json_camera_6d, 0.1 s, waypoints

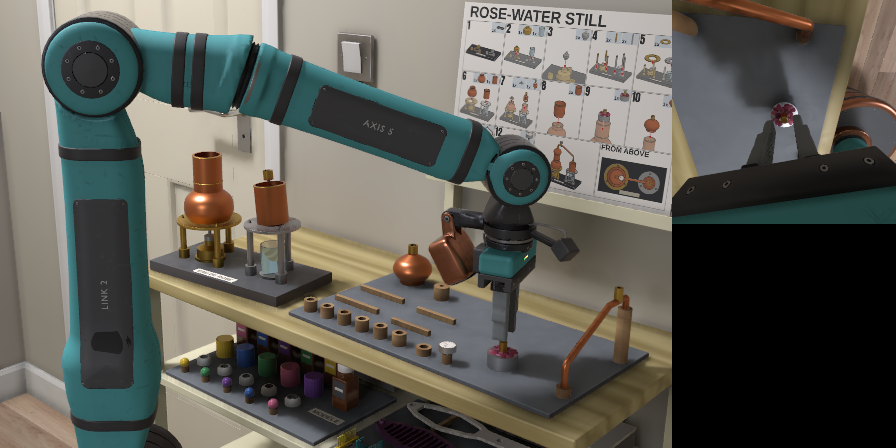R 233 143 1342, 0 96 30, -46 26 -85, 26. Camera 598, 0 -96 -29
{"arm": {"position": [0.233, 0.143, 1.342], "rotation": [0.887, 0.141, -0.441, -0.462, 0.260, -0.848], "gripper": 0.026}}

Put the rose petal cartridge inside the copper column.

{"arm": {"position": [0.233, 0.161, 1.347], "rotation": [0.889, 0.135, -0.439, -0.459, 0.270, -0.847], "gripper": 0.026}}
